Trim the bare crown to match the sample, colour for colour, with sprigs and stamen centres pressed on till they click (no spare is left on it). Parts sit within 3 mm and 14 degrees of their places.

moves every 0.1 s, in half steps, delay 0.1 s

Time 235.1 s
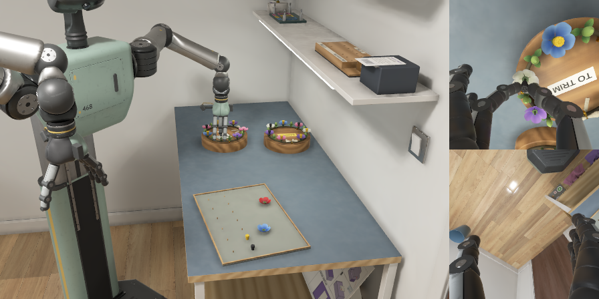C527 R411643471500600500561500580126t500425645i523574647m500574647r477574647e338551480 L497716716499600495507505600007t500514645i523421645m500489646r477422645e433608722

hold
L498502499504500499500
L500506500506500500500
L498508499504500499500
L496508499
hold
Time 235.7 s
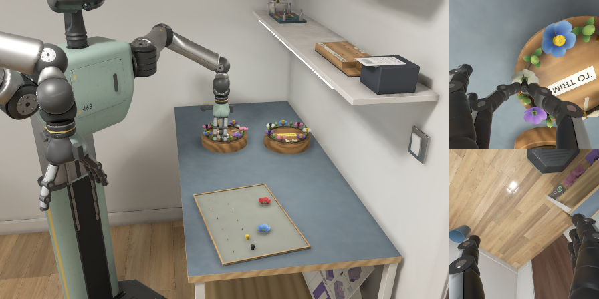C527 R411643471500600500561500580126t500425645i523574647m500574647r477574647e338551480 L497718716500600498507502600007t500514645i523421645m500489646r477422645e434608722

hold
hold
L498502501t500487494i500498499m500521490r500498499
L498506501t500480490m500531482
L498508499498500499500t500479489i500500499m500532481r500499499
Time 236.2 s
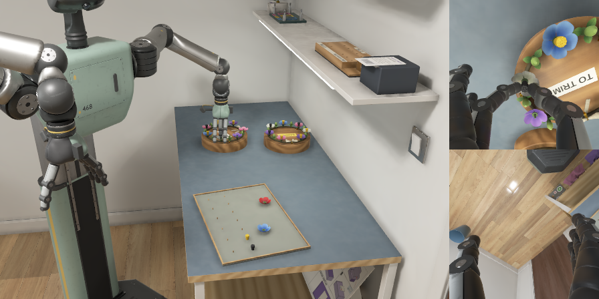C527 R411643471500600500561500580126t500425645i523574647m500574647r477574647e338551480 L497719716500600498507502600007t500514644i523421645m500489646r477422645e434608722

L498510501i500501500r500501500
L498510501498500501500
L498514501t500480490i500501501
L498514501
hold
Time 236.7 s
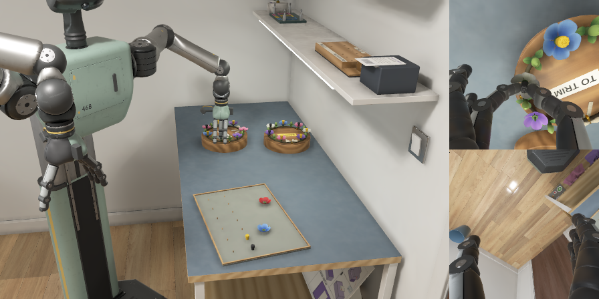C527 R411643471500600500561500580126t500425645i523574647m500574647r477574647e338550480 L497720716500600497507503600005t500512643i523421644m500489646r477422645e435609722

L498512501
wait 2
L498504501t500485493m500525487
L498496501t500495498m500509497
L498494501t500501500m500501500
L498492501m500500499
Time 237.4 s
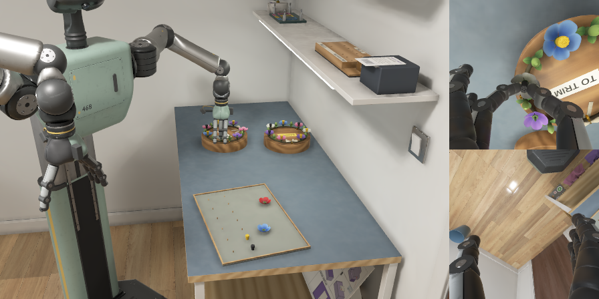C527 R411643471500600500561500580126t500425645i523574647m500574647r477574647e338551480 L497720716499600497507503600006t500513644i523422645m500489646r477422645e435608722

L498482501m500500499
L497472497t500501499m500500499
L499466481t500503500m500498500
L502468463t500505501i500488494m500494501r500488494e494500500
L510482432i500484491r500486492
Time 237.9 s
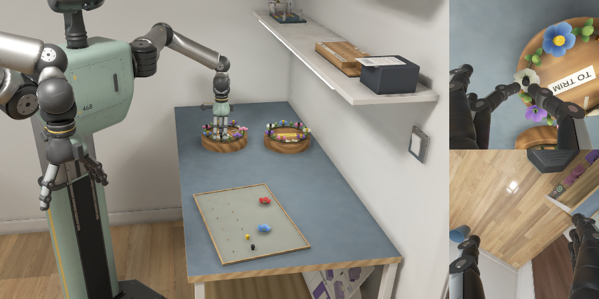C527 R411643471500600500561500580126t500425645i523574647m500574647r477574647e338551480 L497715715499600497507503600010t500515643i523422645m500487646r477422645e434606722

L513496406t500503501r500486492
L516502395t500502501i500489492m500498500r500487491
L514506392i500490492r500489492
L514506392500502500500i500492493r500493494e560516491
L514506394t500501500e567516483
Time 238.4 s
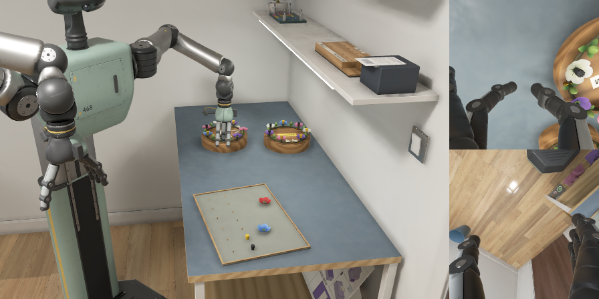C527 R411643471500600500561500580126t500425645i523574647m500574647r477574647e338551480 L501713690499600497507503600019t500519645i523403634m500482647r477401633e442608721

L514506394i500497498r500498498e576514479
L514506394r500497497e582512472
L514506394500500500500
L516506395
L515506396501500498500
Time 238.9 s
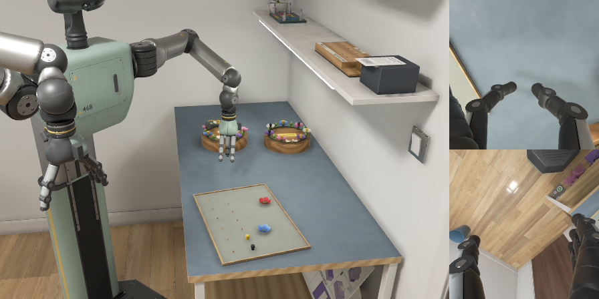C527 R411643471500600500561500580126t500425645i523574647m500574647r477574647e338551480 L505716660499600497507503600020t500520645i523397629m500482647r477400631e464612714

L514506394r500496497
L514506394
L514506394r500498498
L516506395
L516504395500500500500e577502407
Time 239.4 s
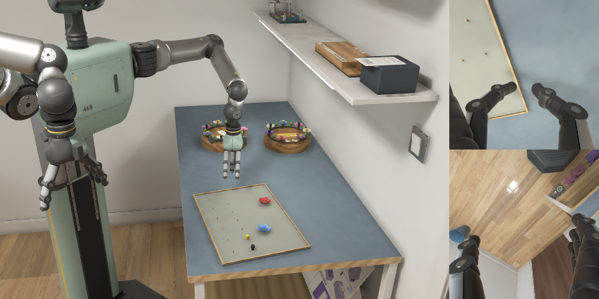C527 R411643471500600500561500580126t500425645i523574647m500574647r477574647e338551480 L509718631500600498507502600021t500520645i523398629m500482647r477397629e489614695

L514506394e572502395
L516506395e561502396
L513506396
L516504393501502498500
L515506396
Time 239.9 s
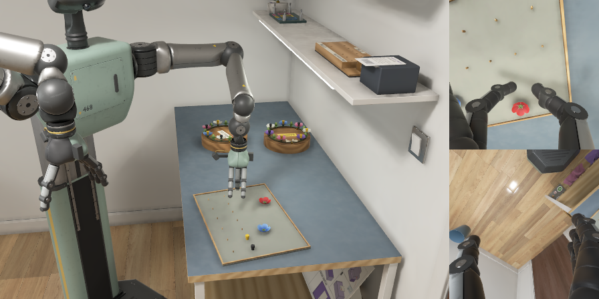C527 R411643471500600500561500580126t500425645i523574647m500574647r477574647e338551480 L513720601499600498507502600021t500520645i523398629m500482647r477397629e507615668

L514506394
L514506394
L515506396
L516504395e504506393
L515506396e496504391
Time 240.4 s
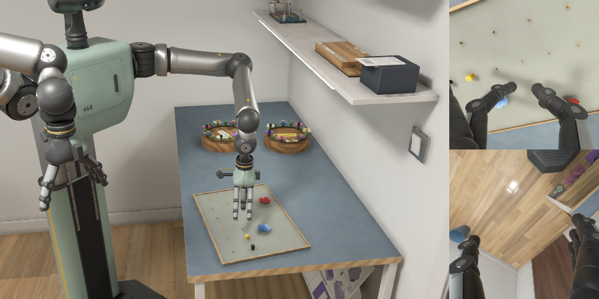C527 R411643471500600500561500580126t500425645i523574647m500574647r477574647e337551480 L517722571499600499508501600021t500520645i523398629m500482647r477397629e513618638

L515504396
L515504396
L513508404501500498500
L512508416
L509514442
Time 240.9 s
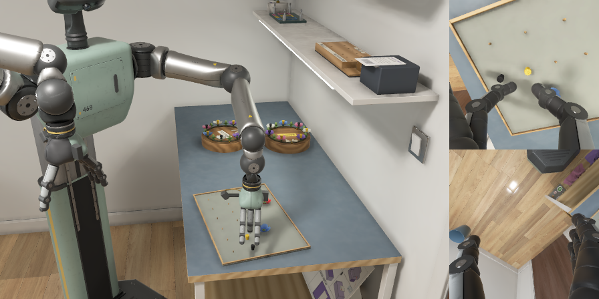C527 R411643471500600500561500580126t500425645i523574647m500574647r477574647e337551480 L521724542499600500508500600021t500520645i523398629m500482647r477397629e508621608

L505518466
L501514488
hold
hold
hold
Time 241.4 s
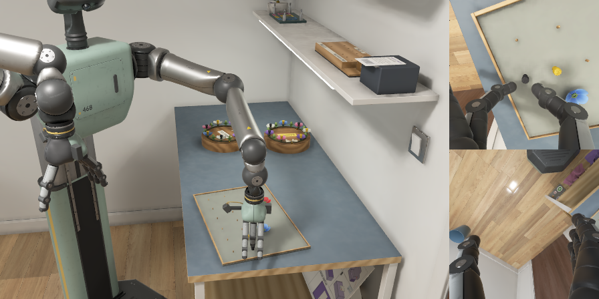C527 R411643470500600500561500580126t500425645i523574647m500574647r477574647e337551480 L522728533500600500508500600021t500520645i523398629m500482647r477397629e503624597

hold
hold
hold
L501498504
hold
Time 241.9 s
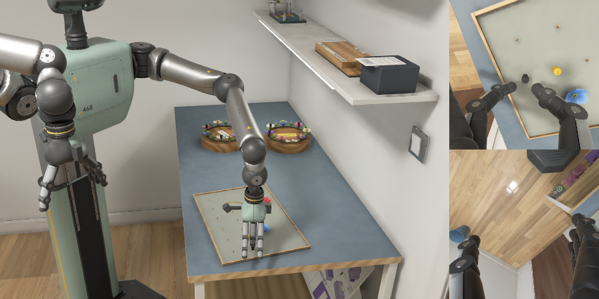C527 R411643470500600500561500580126t500425645i523574647m500574647r477574647e337551480 L522728533500600499508501600021t500520645i523398629m500482647r477397629e503624598

L499498504
hold
hold
L497518503
L497536503
L497530503
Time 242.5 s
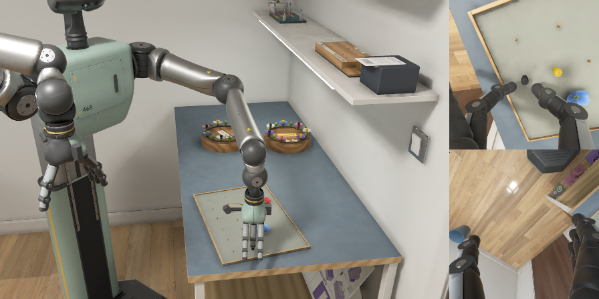C527 R411643471500600500561500580126t500425645i523574647m500574647r477574647e337551480 L522730533500600499508501600021t500520645i523398629m500482647r477397629e503625598

L499514502
L499504502
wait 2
Lt500499500m500502500
Lt500495500m500505500
Lm500505500
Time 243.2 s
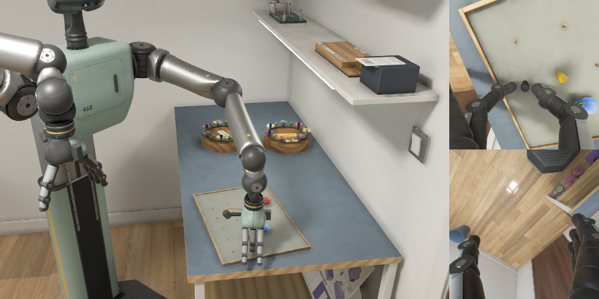C527 R411643471500600500561500580126t500425645i523574647m500574647r477574647e337551480 L522734533500600499508501600020t500520645i523398629m500482647r477397629e502628596

Lt500495500m500505500
Lt500495500m500505500
Lt500499500m500501500
Lt500497499i500501501m500506498r500502501
Lt500494497i500504503m500511495r500506505
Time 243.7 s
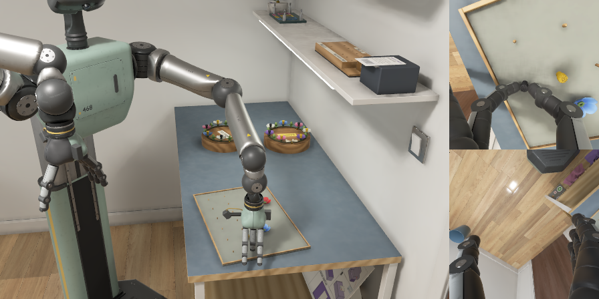C527 R411643471500600500561500580126t500425645i523574647m500574647r477574647e337551480 L522734533500600499508501600010t500515645i523398629m500487647r477397629e502628596

Lt500492497i500506505m500513494r500506505
L499488504i500506505r500506505
L498474506t500492497i500506505m500512495r500506505
L499466518i500506505r500507505
L498464537i500507505r500507504
